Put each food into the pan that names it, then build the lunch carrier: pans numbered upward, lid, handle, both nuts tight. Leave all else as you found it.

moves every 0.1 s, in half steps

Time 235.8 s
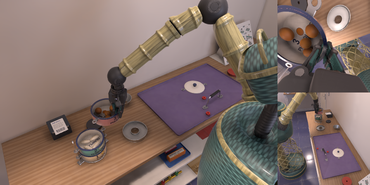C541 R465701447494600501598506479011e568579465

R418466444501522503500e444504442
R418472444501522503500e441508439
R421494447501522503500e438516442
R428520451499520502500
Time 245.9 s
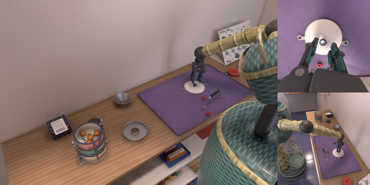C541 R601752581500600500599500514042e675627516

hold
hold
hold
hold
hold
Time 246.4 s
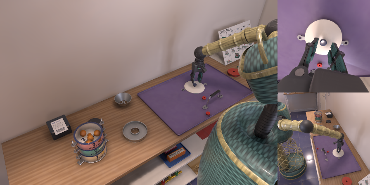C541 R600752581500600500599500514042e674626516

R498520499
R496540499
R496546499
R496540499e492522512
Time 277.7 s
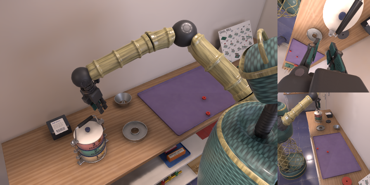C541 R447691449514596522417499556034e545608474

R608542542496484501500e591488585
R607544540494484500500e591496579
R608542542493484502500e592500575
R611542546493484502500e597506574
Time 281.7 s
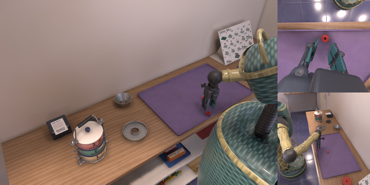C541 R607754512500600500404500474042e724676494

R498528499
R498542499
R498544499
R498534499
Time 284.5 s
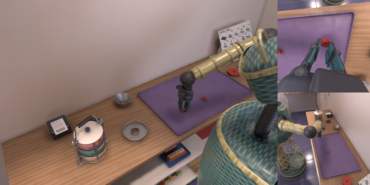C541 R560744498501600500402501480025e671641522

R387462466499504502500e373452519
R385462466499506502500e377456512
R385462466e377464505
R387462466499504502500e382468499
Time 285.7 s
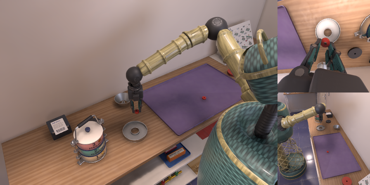C541 R486719476501600500400501491025e594622516

R387464466499504502500e404494460
R389464467502504501500e405496456
R389462465502504501500e408498453
R389464465501506503500e412500450
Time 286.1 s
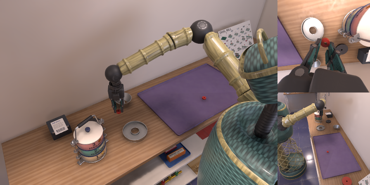C541 R461711468501600500400501494025e573621506

R392466468e415504447
R407470474499504502500e426506451
R423474477499504502500e439506457
R444480484e456504468
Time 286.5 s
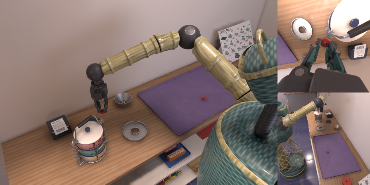C541 R442705462501600499400501497025e556623495

R465486490e471504479
R484494497
R496498501
R500500500
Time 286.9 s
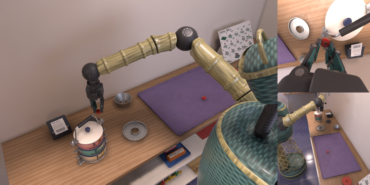C541 R439704462500600500400500497025e552623492

hold
hold
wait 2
R504512499
R509526499500502500500
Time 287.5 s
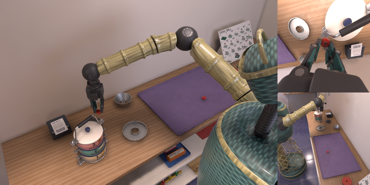C541 R439705461500600500400500497025e552623492

R511538500
R509540499
R505536498e495520507
R501528498e496516505
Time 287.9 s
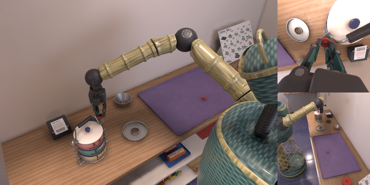C541 R441713461500600500400500498025e552626494

R502518501500510500500e497506501
R502508501500520500500e499496497
R504504499500524500500e499494497
R503502499502524501500
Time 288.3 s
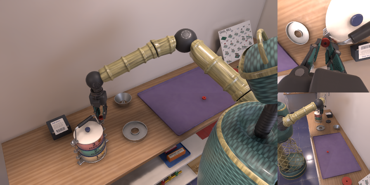C541 R441716461500600500401500510025e552626494

R502502501500520500500
R502502501500516500500
R501502498500514500500
R499502496500514500500
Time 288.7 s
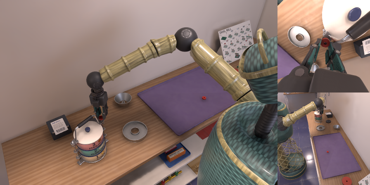C541 R442716461500600500403500523025e552625493

R502500494500514500500
R504500495500514500500e502498501
R505500498500514500500
R504500499500514500500
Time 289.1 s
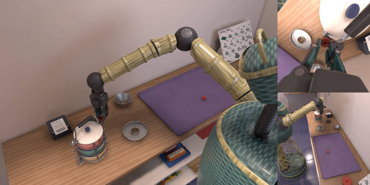C541 R442717461500600500406500534025e552624493

R502500501500512500500
R499500502500512500500
R500502500500514500500
R501502498500514500500
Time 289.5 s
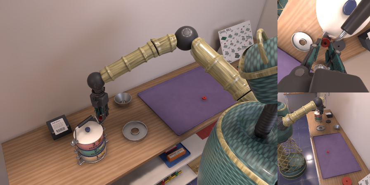C541 R443717461500600500410500543025e552623492

R503502499500508500500
hold
R499500497
hold
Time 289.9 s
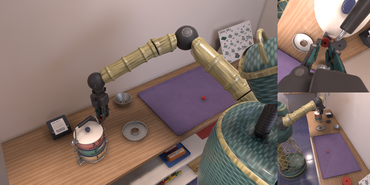C541 R443717461500600500411500546025e552622492

hold
R503502499500514500500
R503506497500528500500e501498498
R503506497500532500500
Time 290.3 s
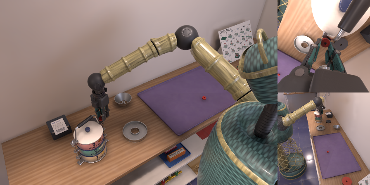C541 R443718461500600500415500553025e552622491

R503506497500532500500
R503506497500532500500
R501508496500534500500
R502508494500540500500e497488490
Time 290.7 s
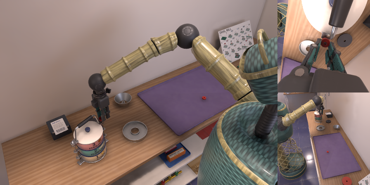C541 R444718460500600500433500574025e552618489

R502508494500548500500e496486488
R503508492501552498500e495484483
R503508492501552498500
R500508494501552498500
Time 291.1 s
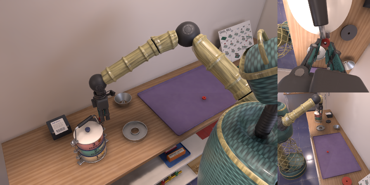C541 R445718459500600500465500594025e552614486

R500508494501548498500
R499508497500530500500
R498508499
R497508501501502498500
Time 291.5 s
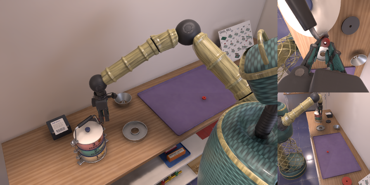C541 R445718458499600500487500599025e551611483

hold
hold
R497504501
R497502501500500500512
hold
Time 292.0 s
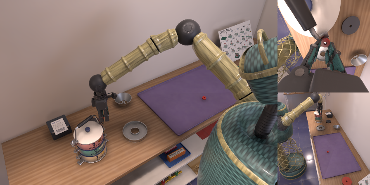C541 R445718458500600500487500599027e551611483

hold
hold
hold
hold
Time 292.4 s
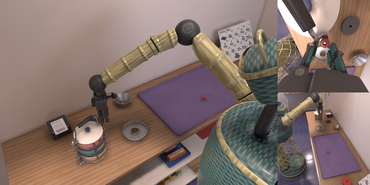C541 R445718458500600500487500599037e551611483

hold
R501500498
R501502496
hold
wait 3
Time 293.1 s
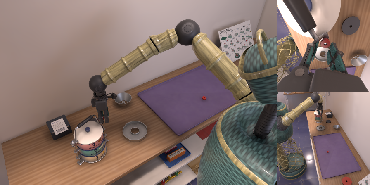C541 R445719457500600500487500599037e551611483

R500500500500492500500e499508508
R498500506500456500500e505524523
R495500513500416500500
R492502516500396500500e506546536
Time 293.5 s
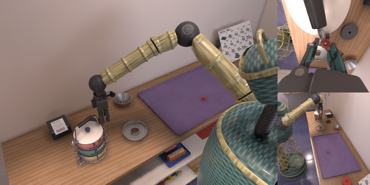C541 R445719459500600500456500590037e552615487

R489500513500394500500e503550535
R488500509500396500500e499546527
R485500505500398500500e498544523
R484500503500398500500e494542517
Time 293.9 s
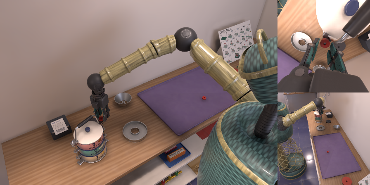C541 R442718461500600500405500531037e552626493

R485502499499402502463e493536513
R490500499499434502500e495522507
R496500499500474500500
hold
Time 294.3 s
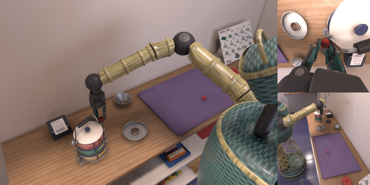C541 R440719461500600500402500483025e551631495

R501498498500502500500
R504498499500534500500
R511498498500576500500e505472491
R516498497500598500500e507464487
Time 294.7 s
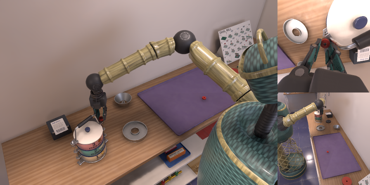C541 R441719461500600500401500510025e551628494

R515498495501602498500e506460483
R514498490501602498500e502458477
R513498488501604498500e502456475
R512498485501606498500e496454469
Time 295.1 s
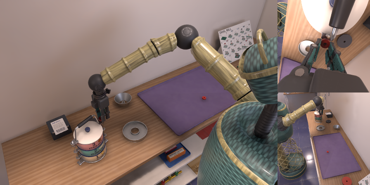C541 R444719460500600500437500578025e552619490

R510498484501606498500e492452461
R506498483501602498512e490454456
R504498489501570498500e492472469
R502498494501528498500e496488486
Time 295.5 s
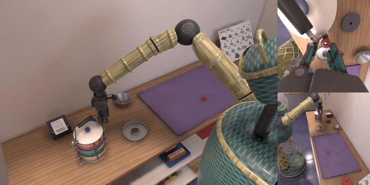C541 R445719457500600500501500600037e550610482

hold
R499500502500496500500
R499500504500464500500
R499498510500422500500e509534535
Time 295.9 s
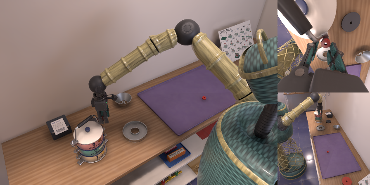C541 R445719457500600500493500600037e551611483

R497500516500398500500e510548544
R492502516498394499500e506550538
R489502513498394499500e501548532
R487500508499396502500e501544528
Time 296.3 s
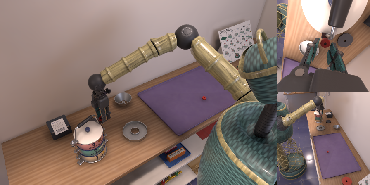C541 R444719460500600500424501565037e552621491

R485500505499398502500e497542520
R485500505500398500500e495540515
R485500501500400500463e492538512
R490500499500432500500
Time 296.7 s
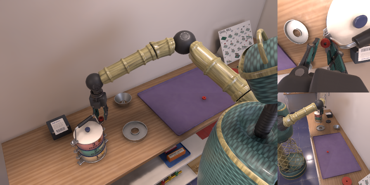C541 R440719461500600500400500494034e551630495

R497500497500474500500
R499500497
R501500498500504500500
R505500498500536500500
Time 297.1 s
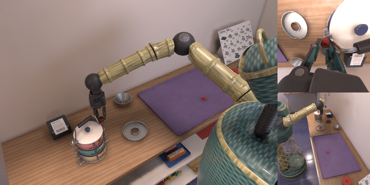C541 R440719461500600500401500483025e551631495

R511500498500576500500e508474494
R516500497502596501500e508466490
R515500493502602501500e506458483
R514500490501602498500e502456477
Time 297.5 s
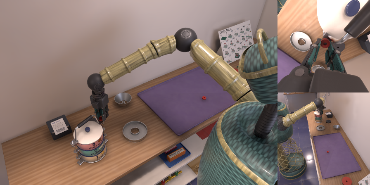C541 R443719461500600500412500547025e552624493

R513500488501604498500e499456472
R512500485501606498500e497454467
R508500484501606498500e492454461
R506500483501604498500e489456458
